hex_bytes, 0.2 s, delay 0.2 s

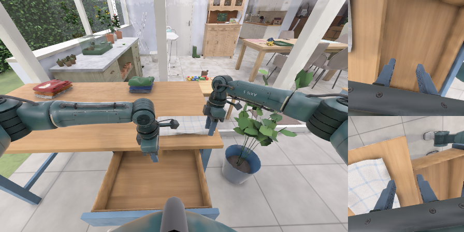R 159 413 411, -11 98 -19, 3 -19 -98, 44. L -70 424 294, 7 100 5, 3 5 -100, 44. Base. Head 0 39. Camera 1305, 0 63 78, 100 0 0

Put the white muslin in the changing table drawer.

84C77D80F8AB80B7EE98980D66580081181D80A9A1800800800800800
